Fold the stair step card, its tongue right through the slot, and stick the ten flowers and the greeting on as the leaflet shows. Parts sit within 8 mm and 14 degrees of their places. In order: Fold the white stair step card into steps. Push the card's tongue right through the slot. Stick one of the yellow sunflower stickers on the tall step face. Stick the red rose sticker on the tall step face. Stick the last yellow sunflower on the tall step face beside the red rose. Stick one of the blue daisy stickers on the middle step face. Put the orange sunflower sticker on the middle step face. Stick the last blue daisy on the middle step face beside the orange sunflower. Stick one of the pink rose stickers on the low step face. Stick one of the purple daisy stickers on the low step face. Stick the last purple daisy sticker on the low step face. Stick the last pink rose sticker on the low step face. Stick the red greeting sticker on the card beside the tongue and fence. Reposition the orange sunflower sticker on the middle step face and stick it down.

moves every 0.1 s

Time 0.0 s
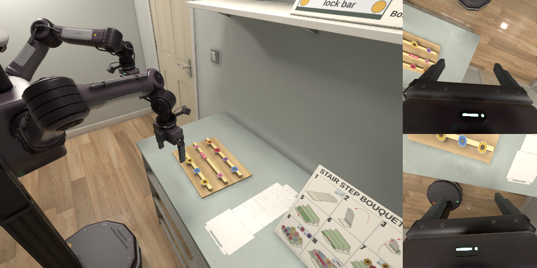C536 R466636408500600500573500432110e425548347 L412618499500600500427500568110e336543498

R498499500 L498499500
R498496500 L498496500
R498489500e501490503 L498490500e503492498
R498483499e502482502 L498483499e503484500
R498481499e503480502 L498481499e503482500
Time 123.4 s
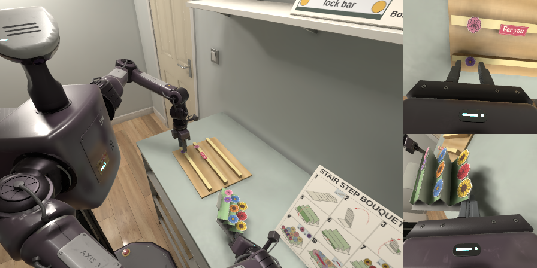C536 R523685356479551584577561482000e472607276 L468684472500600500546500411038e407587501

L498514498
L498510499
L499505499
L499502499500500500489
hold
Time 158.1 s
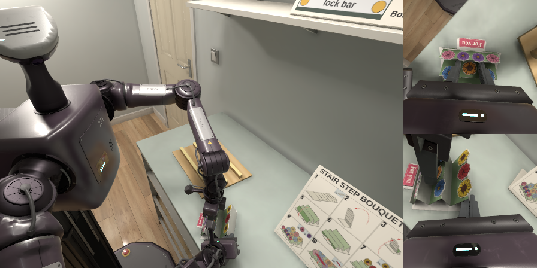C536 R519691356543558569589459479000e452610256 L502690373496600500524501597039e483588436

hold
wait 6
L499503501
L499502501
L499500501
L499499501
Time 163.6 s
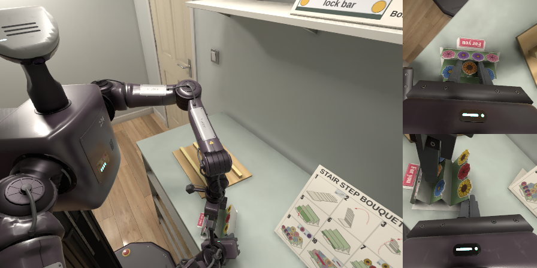C536 R519691356543558569589459479000e452609256 L502689373493600501524500597034e483588435

hold
L499499501
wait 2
L499499501
L499498501
hold
L499498501
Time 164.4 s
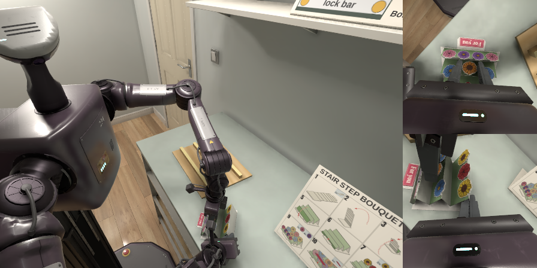C536 R519691356543558569589459479000e451609256 L502688373493600501524500597034e483588435

L500497501
L500496501
L499496501
L499496501
L499495501
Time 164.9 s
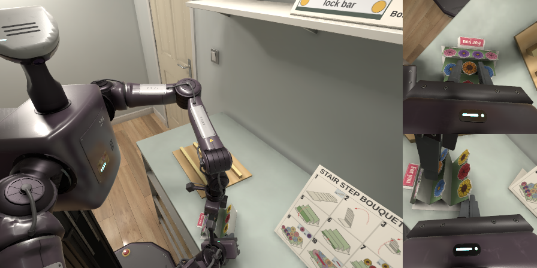C536 R519691356543558569589459479000e451609256 L503686373493600501524500597034e483587435

L499495501
L499496501
L499497501e501495497
Le501497497
hold
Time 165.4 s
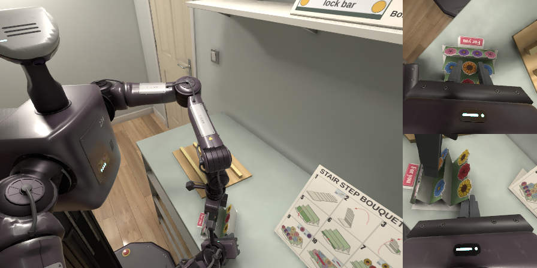C536 R519691356543558569589459479000e451610256 L503685373493600502524500597034e483585435

hold
hold
R498499501499499501500 L498498501500499501500
R498498501500498503500 L498496501501498502500
R498497502501496504500 L497494500501497503500
R499496503501495505500 L497493500501496504500
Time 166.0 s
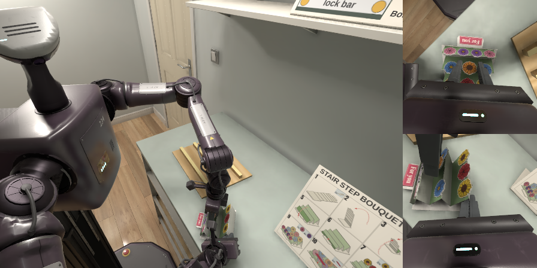C536 R518691356539559571591463481000e452609256 L502683373490600502522500598034e483585434

R499495504500495506500 L497493501502495505500
R498495505500494507500 L496492502502495505500e501492491
R498495506501493508500 L496491501502495505500e501487489
R497495506501493509500 L496491501502494506500e500487487
R497495505500493509500 L496491502502494507500e500489488
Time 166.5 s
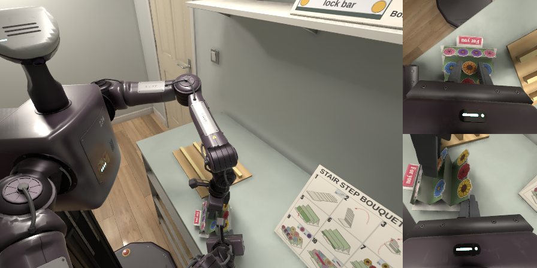C536 R518688359522562575597476492000e457606259 L501679373480598504511498599034e483580430

R497496506500493509500 L497491502502494507500e500494489
R498497507500493509500 L498492502501494507500e500498491
R498497507500493509500 L498492502501495507500e501498493
R497498507499492509500 L498493504501495507500e500498491
R497499506499492508500 L497495503501494507500e500498491
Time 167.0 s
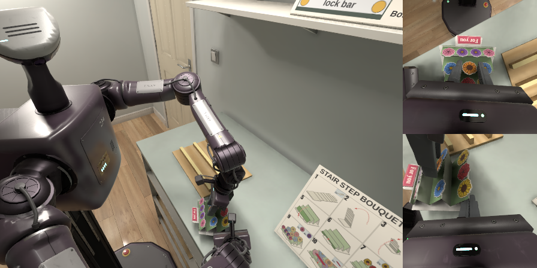C536 R517687362500564577600494505000e464605265 L500675374466594504501496600034e483578426

R497499507499493508500 L498495503500494506500e499497491
R497500507499493509500 L498495503500494506500e500499493
R497499507499493509500 L498495504500495507500e500500491
R497500507498493509500 L498496505500495507500e500501492
R497500507497492509500 L499495504499494507500e499502492
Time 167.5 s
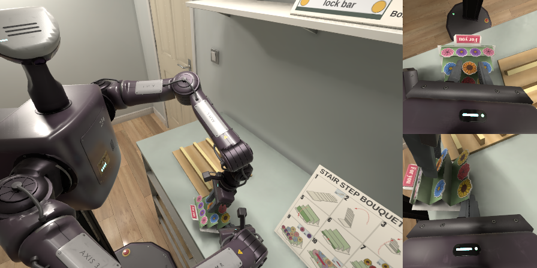C536 R516687365479564574598511519000e473603276 L500673375454589500491495599034e483576424

R498499508498492508500 L499495505499494507500
R497499508498493508500 L499496505499495506500
R497499507497494507500 L498497505498496505500
R497499506498495506500 L498497505498496505500e500500496
R497499505498496505500 L498497505499496504500e499498495
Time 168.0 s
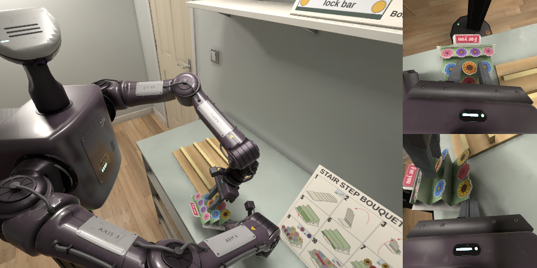C536 R515687369460562568592526530000e481601292 L500671377445583492482497598034e483577423

R497500504498496504500 L498498503499497503500
R498499503499497503500 L498499503499498502500
hold
R498499501 L498499501500500501500
hold
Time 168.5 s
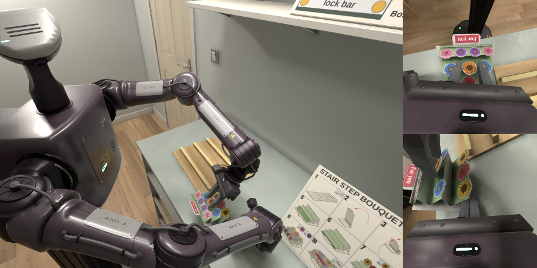C536 R515687370455561565589530534000e482601298 L501670378442581490479497598034e483577423

hold
hold
hold
R498499501 L497500501
L496500501
R497499501
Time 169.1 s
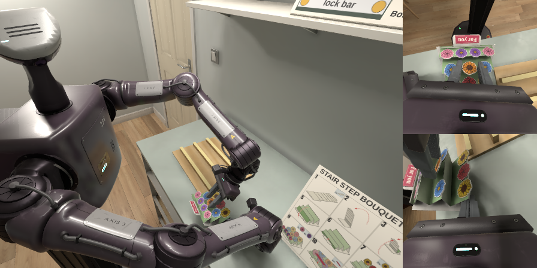C536 R515687370455561565589530534000e482601298 L500670378442581490479497598034e483577423

hold
hold
hold
L498501501
L497502501500500499500
L497502501
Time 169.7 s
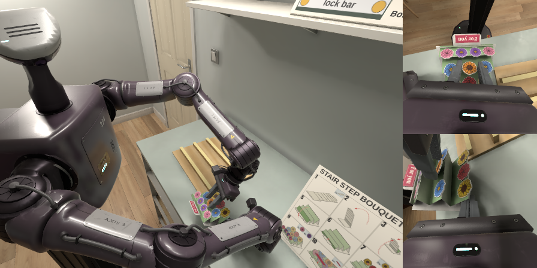C536 R515687370455561565589530534000e482601298 L500671378442581490479497598034e483577424

L498501501500500500508
hold
hold
hold
L497500501
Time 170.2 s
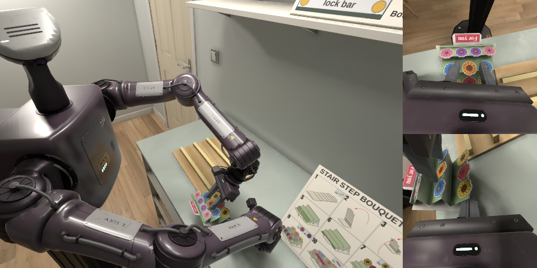C536 R515687370455561565589530534000e482601298 L500671378442581490479497598042e483578423

hold
hold
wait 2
L498497501
L497496500
L497497500
